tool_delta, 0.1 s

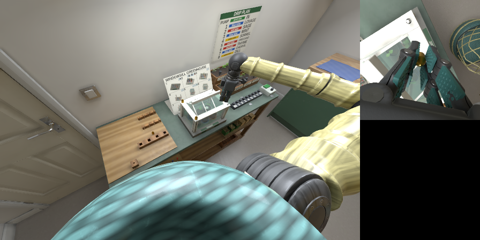R 277 549 583, -1 100 -1, -28 -1 -96, 13. Base. Head -25 53. Camera 1666, 0 80 60, 100 0 0

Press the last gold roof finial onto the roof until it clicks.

R525468518501501500487 B500500500 E501500
